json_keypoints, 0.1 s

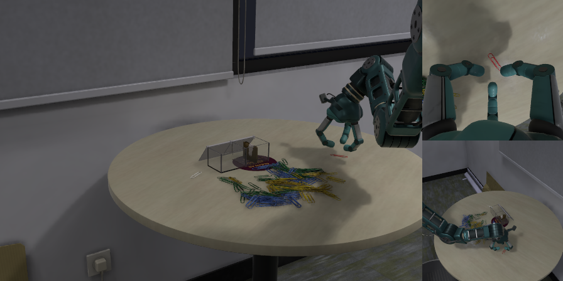R 527 -249 32, 12 -6 -99, -52 -85 -1, 32, tips 0 -25 136, 21 12 137, -21 12 137. Camera -437 793 524, 80 -50 -32, -53 -85 0
{"arm": {"points": [513.3, -242.1, 151.2, 541.1, -227.3, 32.5, 513.8, -271.7, 32.1], "thumb": [0.0, -24.8, 136.4], "index": [20.9, 12.1, 136.5], "middle": [-20.9, 12.1, 136.5]}}

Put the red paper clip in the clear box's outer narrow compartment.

{"arm": {"points": [531.1, -252.3, 133.8, 547.8, -230.8, 14.0, 520.4, -275.5, 13.7], "thumb": [0.0, -25.2, 135.8], "index": [21.4, 12.2, 136.5], "middle": [-21.4, 12.2, 136.5]}}
